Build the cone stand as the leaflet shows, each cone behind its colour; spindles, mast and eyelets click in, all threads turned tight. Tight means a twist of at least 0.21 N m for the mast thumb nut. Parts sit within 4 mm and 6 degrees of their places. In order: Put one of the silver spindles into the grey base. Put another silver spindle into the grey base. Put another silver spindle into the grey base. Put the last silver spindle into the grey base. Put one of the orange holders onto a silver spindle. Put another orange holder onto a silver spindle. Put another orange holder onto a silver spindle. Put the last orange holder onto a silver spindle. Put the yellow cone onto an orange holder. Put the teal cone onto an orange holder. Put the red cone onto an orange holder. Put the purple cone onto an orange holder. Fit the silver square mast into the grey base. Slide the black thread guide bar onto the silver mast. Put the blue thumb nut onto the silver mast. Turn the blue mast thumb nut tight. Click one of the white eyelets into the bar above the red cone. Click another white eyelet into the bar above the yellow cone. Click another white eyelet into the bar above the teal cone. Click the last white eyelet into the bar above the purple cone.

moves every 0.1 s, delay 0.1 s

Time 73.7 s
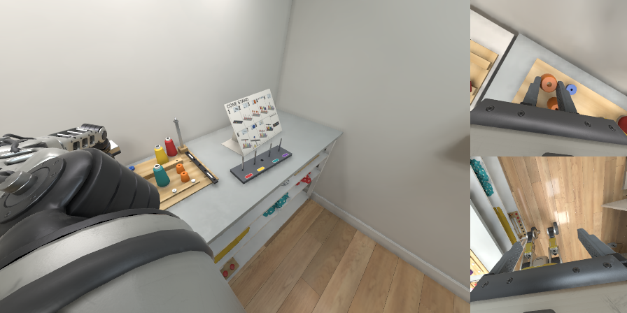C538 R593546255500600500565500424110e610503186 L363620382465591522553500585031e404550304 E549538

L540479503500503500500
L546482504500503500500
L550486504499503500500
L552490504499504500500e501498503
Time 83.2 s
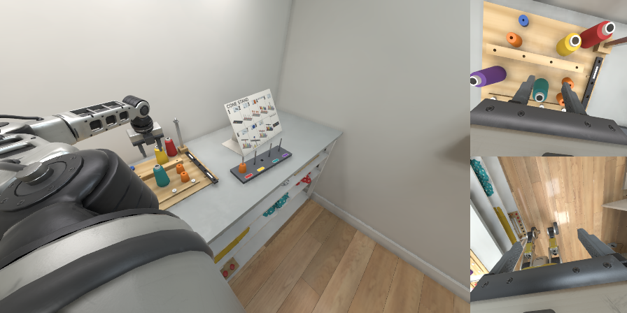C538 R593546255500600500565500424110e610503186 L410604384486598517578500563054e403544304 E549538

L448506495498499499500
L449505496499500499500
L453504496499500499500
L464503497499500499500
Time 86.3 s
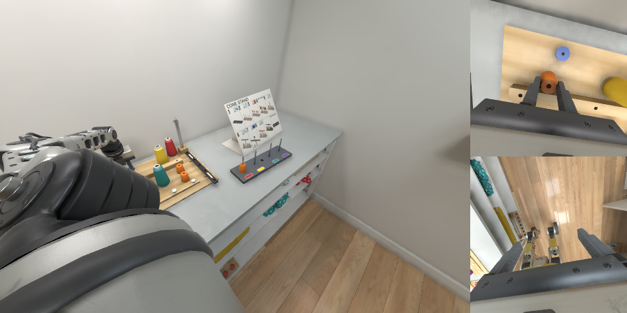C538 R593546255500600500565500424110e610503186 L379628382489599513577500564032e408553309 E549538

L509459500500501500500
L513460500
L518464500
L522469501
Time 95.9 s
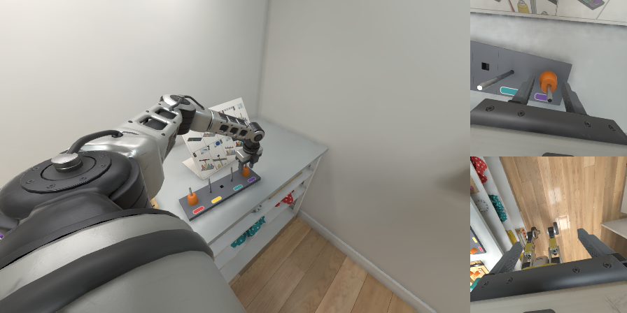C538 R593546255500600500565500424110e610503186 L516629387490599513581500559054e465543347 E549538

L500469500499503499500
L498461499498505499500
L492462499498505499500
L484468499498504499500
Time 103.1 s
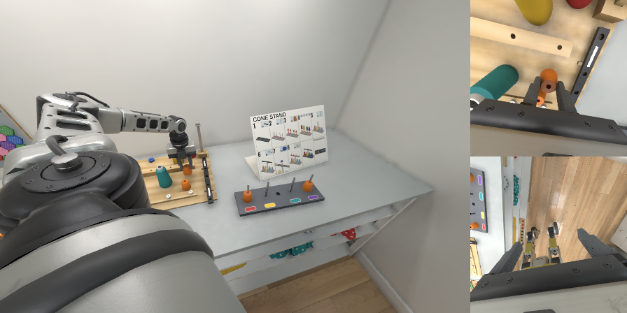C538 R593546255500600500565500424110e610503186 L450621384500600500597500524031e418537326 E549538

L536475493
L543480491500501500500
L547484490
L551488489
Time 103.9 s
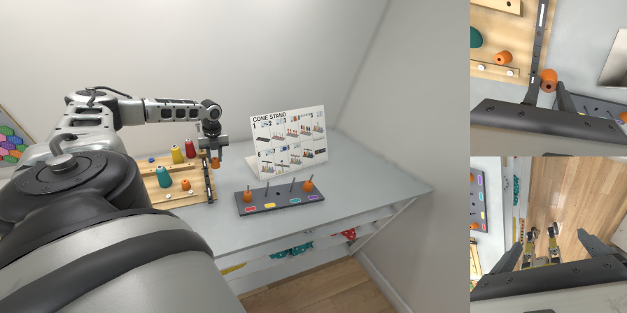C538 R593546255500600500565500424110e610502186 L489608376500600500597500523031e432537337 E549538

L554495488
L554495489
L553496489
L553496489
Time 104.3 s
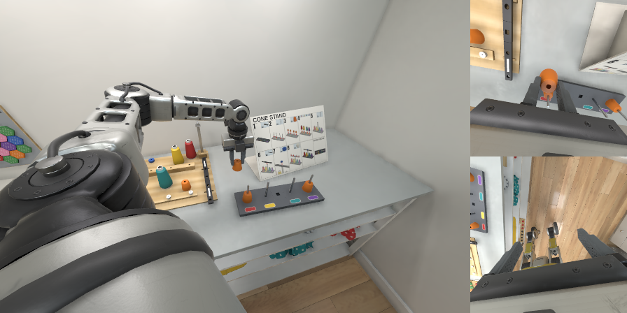C538 R593546255500600500565500424110e610503186 L512606371500600500597500523031e449537344 E549538

L553495489500501500500e545497510
L553495489e547496508
L554496489e547497502
L554498488e549500500
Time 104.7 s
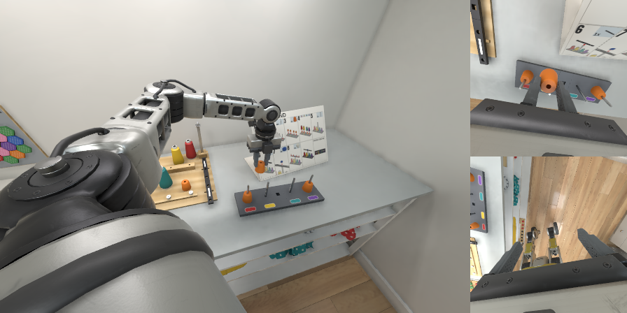C538 R593546255500600500565500424110e610503186 L532605367500600500598500522031e464536347 E549538

L553498489e549501496
L551501489500501499500e548502494
L542505491
L529508494
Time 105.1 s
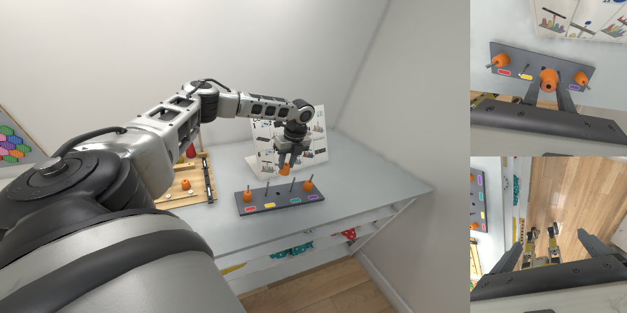C538 R593546255500600500565500424110e610502186 L557604361500600500598500521031e490536345 E549538

L515508497
L506504499
L501501500
hold
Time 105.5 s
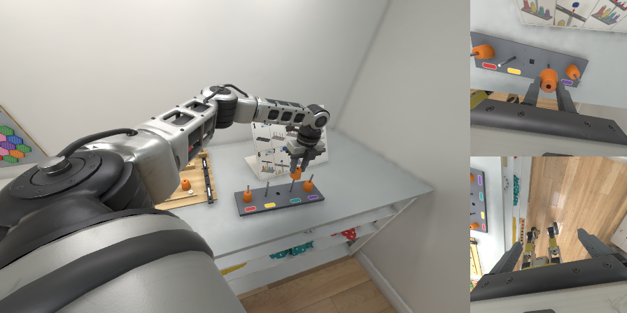C538 R593546255500600500566500424110e610502186 L563606360501600500598499521031e494538344 E549538

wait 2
L499501500
L499504500500500501500
L500505501
L500505500
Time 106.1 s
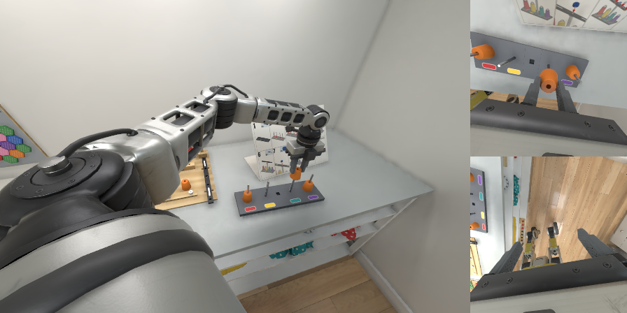C538 R593546255500600500565500424110e610502186 L563607360500600500598500521031e494539343 E549538

L500505500
L500505500
L500503500
hold
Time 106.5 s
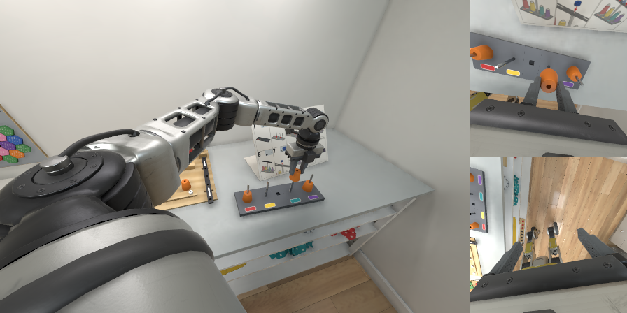C538 R593546255500600500565500424110e610502186 L563609360500600500598500521031e495540343 E549538

hold
L500507500
L500516500
L500527500
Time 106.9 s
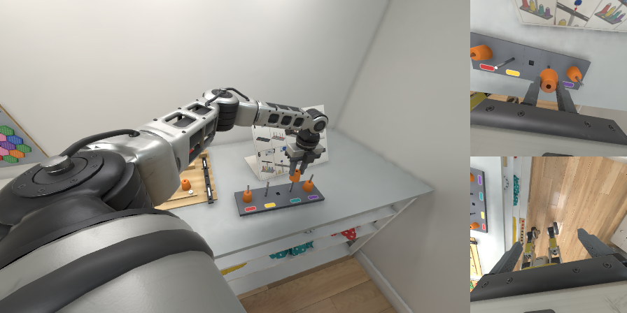C538 R593546255500600500565500424110e610502186 L563610360500600500598500521031e495540343 E549538

L500533500
L500534500
L500530500
L500521500
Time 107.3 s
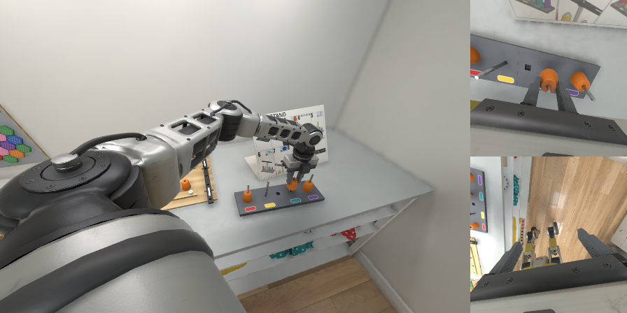C538 R593546255500600500565500424110e610502186 L563623360500600500598500521031e497547342 E549538

L500512500
L500505500
hold
hold
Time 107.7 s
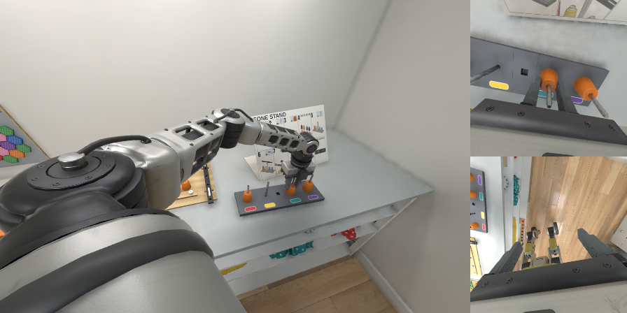C538 R593546255500600500565500424110e610502186 L563630360500600500598500521031e498550341 E549538

L500501500500500500523
hold
hold
hold
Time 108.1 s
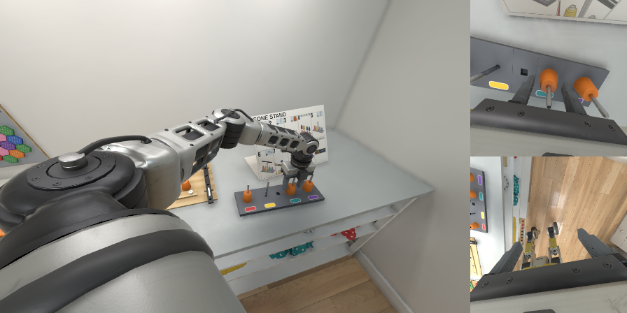C538 R593546255500600500565500424110e610502186 L563630360500600500598500521054e498551341 E549538

L500494500
L500485500e498488503
L500473500500501500500
L499461500
L492459501500501500500
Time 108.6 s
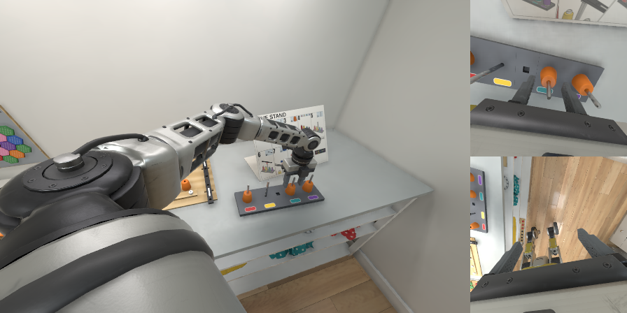C538 R593546255500600500565500424110e610503186 L563624360500600500598500521054e497547342 E549538

L482464501500502500500
L471476502
L460487503
L452496504500502501500e453492507
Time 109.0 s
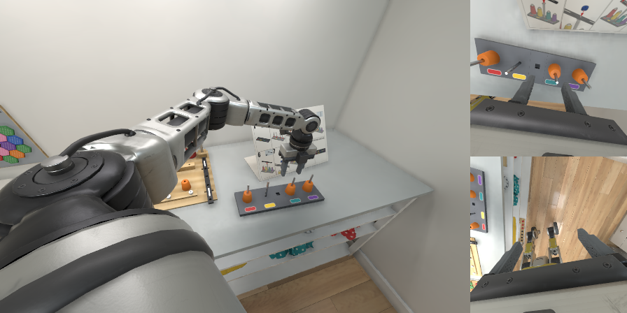C538 R593546255500600500565500424110e610503186 L556609361500600501598500518054e487539346 E549538

L448499504
L446500504499502500500
L446500504
L446500504500502500500
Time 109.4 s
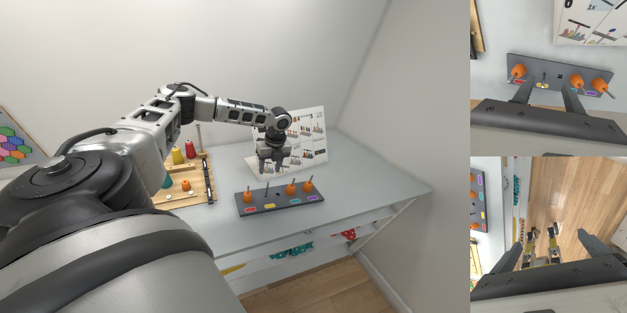C538 R593547255500600500565500424110e610503186 L531609363500600500599500516054e459538347 E549538

L446499503
L446499503500502501500
L446500504
L446500504499501500500
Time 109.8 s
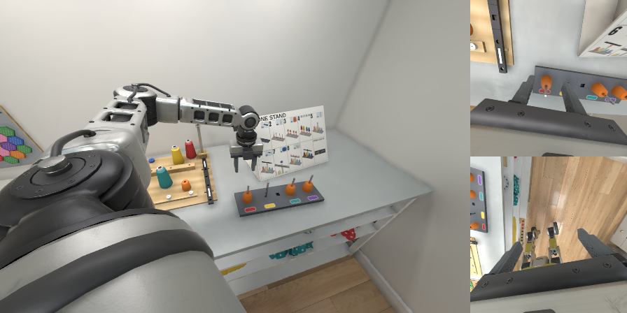C538 R593547255500600500565500424110e610503186 L508608364500600501599500513054e438537340 E549538

L446500504499502500500
L446500504e461503474
L447500504500502501500e465503472
L447499504e468503471
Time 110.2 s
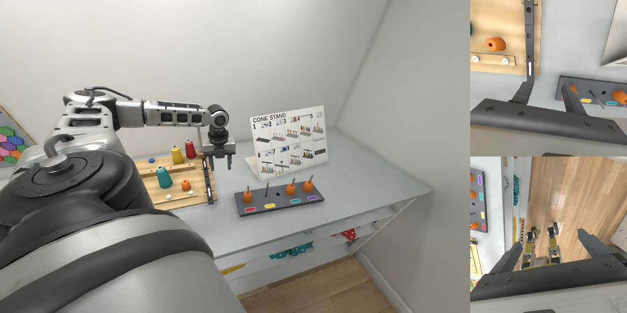C538 R593546255500600500565500424110e610503186 L484607366500600500599500511054e421537329 E549538

L446499504500501501500e471502469
L446500504500501500500e473502470
L448500504500502500500e478502472
L456500503
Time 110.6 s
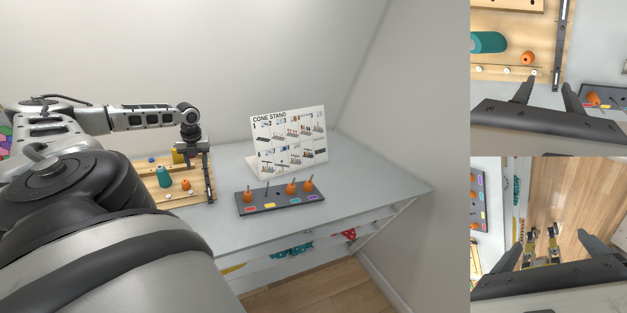C538 R593546255500600500566500424110e610503186 L461607367500600500600500509054e410538316 E549538

L469499502
L482500501
L492500501
L498500501500501500500
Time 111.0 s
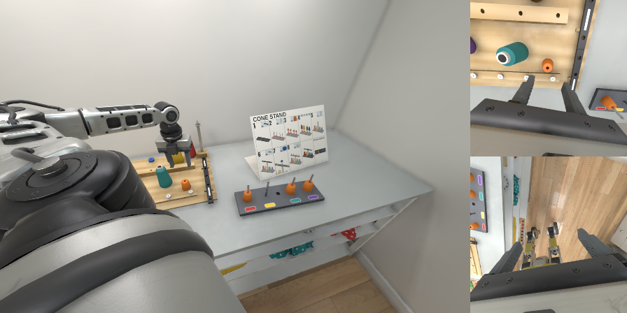C538 R593546255500600500565500424110e610502186 L449607368500600500600500508054e406538311 E549538

hold
hold
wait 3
L501500500
hold
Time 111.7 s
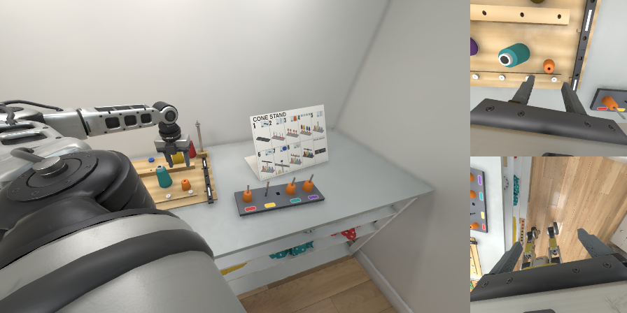C538 R593546255500600500565500424110e610502186 L449607368500600500600500507054e406538311 E549538

hold
hold
L501508500
L501518500
L500530500
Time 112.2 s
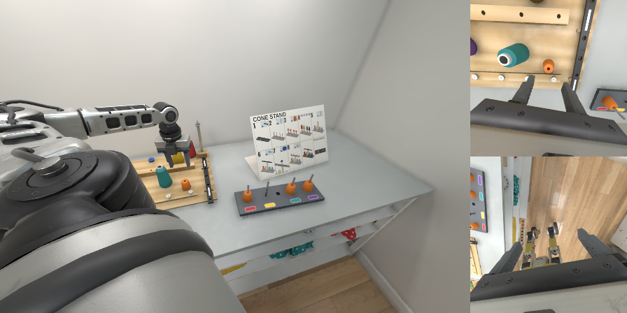C538 R593546255500600500565500424110e610502186 L450608368500600500600500507054e407538312 E549538

L500538500
L500541500
L500538500500499500500
L500529500
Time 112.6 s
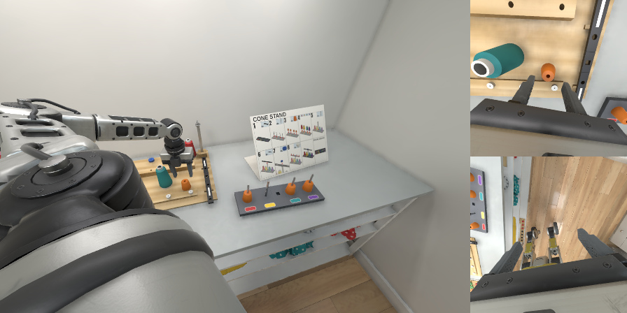C538 R593546255500600500565500424110e610502186 L450623368500600500600500507054e410537316 E549538

L500519500
L500509500
Le500502499
hold
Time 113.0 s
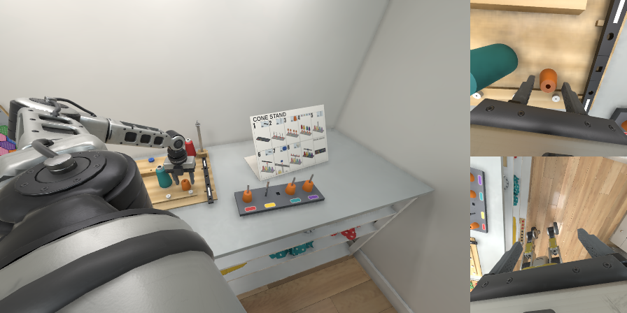C538 R593546255500600500565500424110e610502186 L450632368500600500600500508054e413538320 E549538

hold
hold
L500500500500500500460
L500500500500500500460
L500500500500500500460
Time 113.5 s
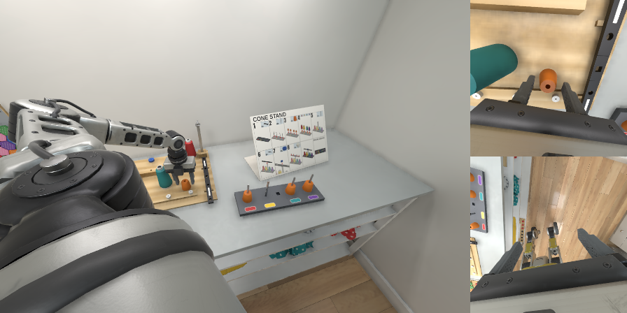C538 R593546255500600500565500424110e610502186 L450632368500600500600500508040e413538320 E549538

L500500500500500500468
L500499500
L500490500
L501480499
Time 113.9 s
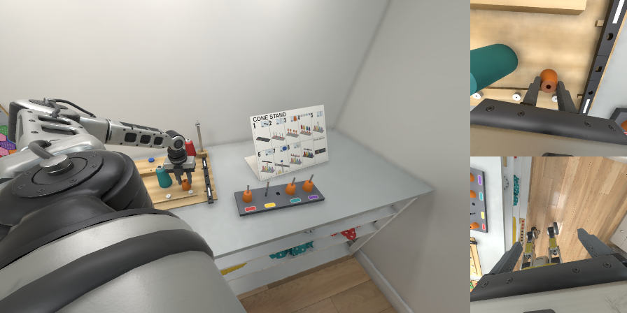C538 R593546255500600500565500424110e610502186 L450632368500600500600500508032e412538320 E549538

L507471499500499500500
L514466498
L525470496500498500500
L536477494
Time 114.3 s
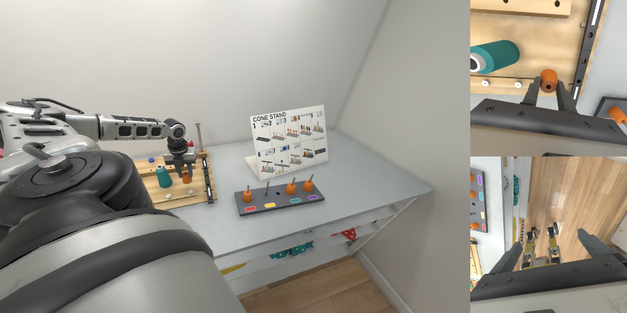C538 R593546255500600500565500424110e610502186 L454619367500600500600500509032e410537316 E549538

L545484493500498500500
L550487492
L552488492500498500500
L552489492500498500500
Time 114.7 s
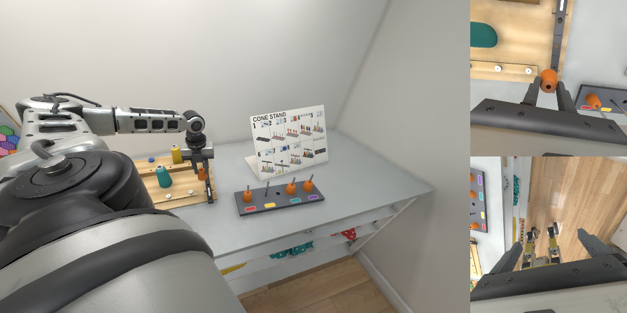C538 R593546255500600500565500424110e610502186 L473612364500600501599500511032e415537323 E549538

L552489492499498500500
L552488491499498500500
L552488492500498499500e536496524
Re500498500 L551488492500498499500e539493522
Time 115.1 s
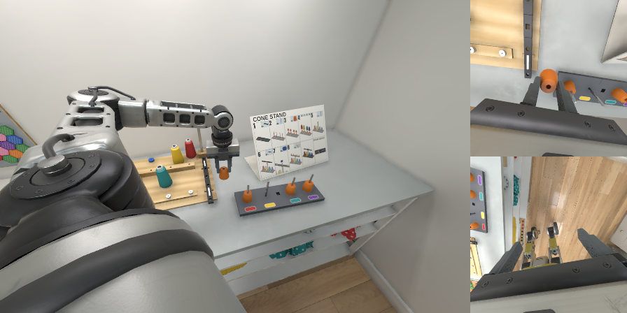C538 R593546255500600500565500424110e610502186 L496607361499600500599501515032e428537334 E549538

L552488492500498500500e542492520
L552488492500498500500
L551489492500498499500
L549491492500498499500
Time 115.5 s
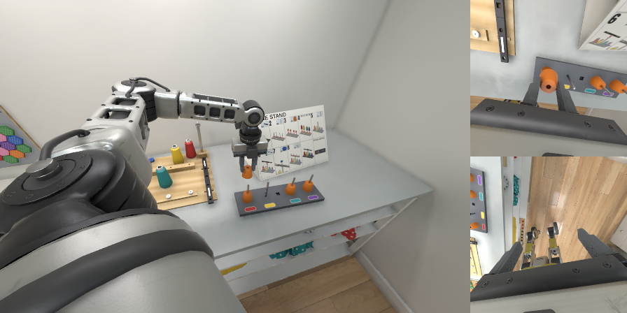C538 R593546255500600500565500424110e610502186 L521601357500600500598500518032e451534345 E549538

L542499493
L533508494500499500500
L520515497
L509517499
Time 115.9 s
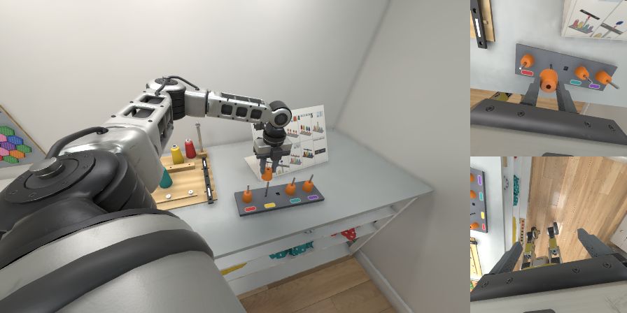C538 R593546255500600500565500424110e609502186 L535603355499600500598501520032e463534347 E549538

L503511500
hold
L500500500
hold
L500500500500499500500
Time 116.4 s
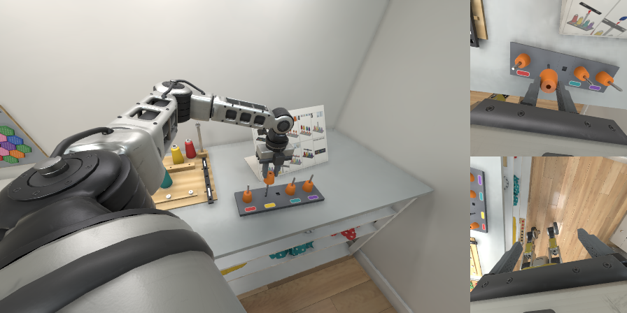C538 R593546255500600500565500424110e610502186 L536607355500600500598500520032e466536347 E549538

hold
hold
hold
L499502500
Re500501500 L499503500501500500500e500497500
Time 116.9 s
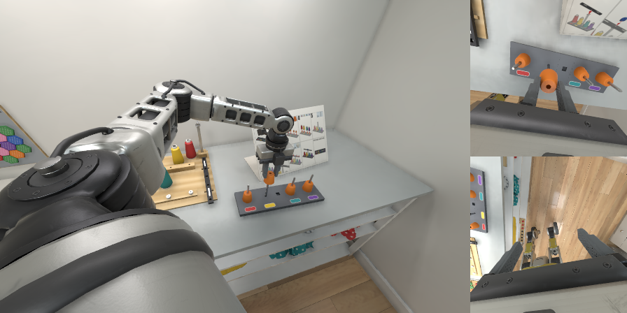C538 R593546255500600500565500424110e610502186 L536607355500600500598500521032e466536347 E549538

L499504500
L500504500
L500505500
L500505500
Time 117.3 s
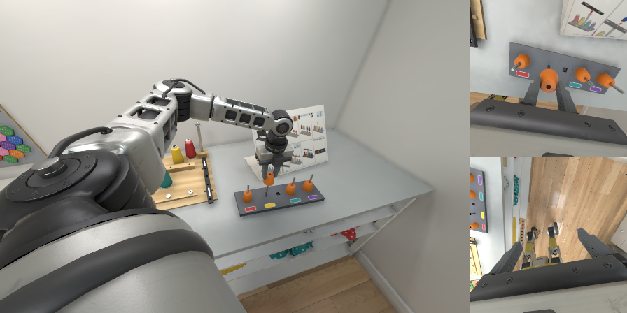C538 R593546255500600500565500424110e610502186 L536609355500600501598500521032e467536347 E549538

hold
hold
hold
L500507500
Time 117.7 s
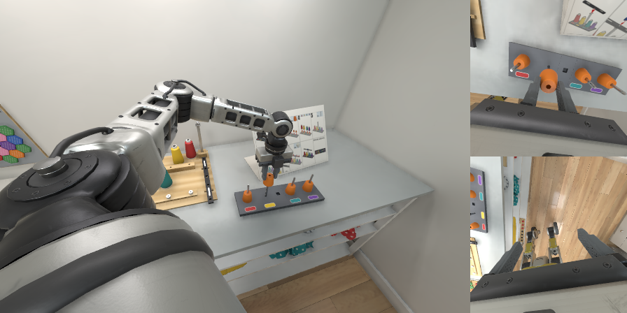C538 R593546255500600500565500424110e610502186 L536609354500600501598500521032e467536347 E549538

L500515500
L500526500
L500534500
L500535500
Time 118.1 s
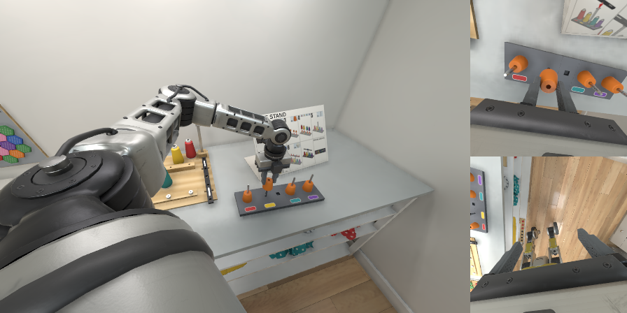C538 R593546255500600500565500424110e610502186 L536620355500600501598500521032e469540347 E549538

L500530500
L500520500
L500512500
L500505500
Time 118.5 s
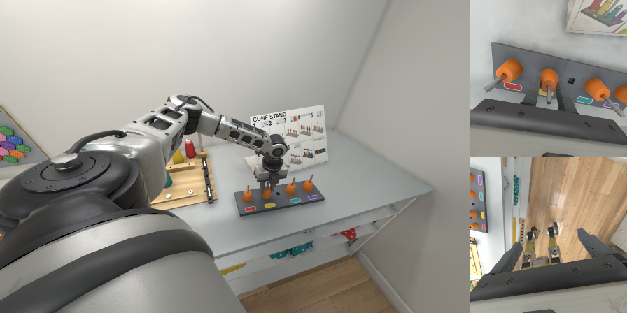C538 R593546255500600500565500424110e610502186 L536629355500600501598500521032e471545347 E549538

L500502500
hold
hold
L500500500500500500522
hold
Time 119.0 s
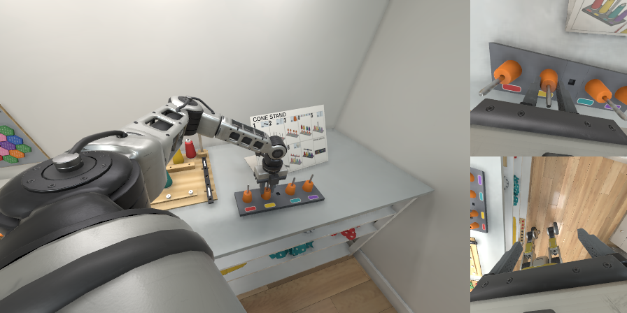C538 R593546255500600500565500424110e610502186 L536630355500600501598500521032e471545347 E549538

hold
hold
L500498500
L499490500e498492501
L499480501
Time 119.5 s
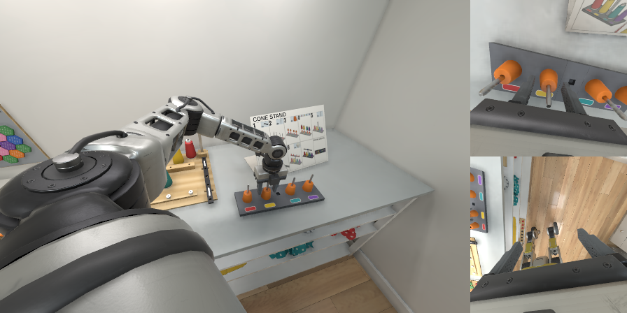C538 R593546255500600500565500424110e610502186 L536629355500600501598500521054e471545347 E549538

L497470502501500500500
L493464504
L487464507501500500500
L482467509501499501500
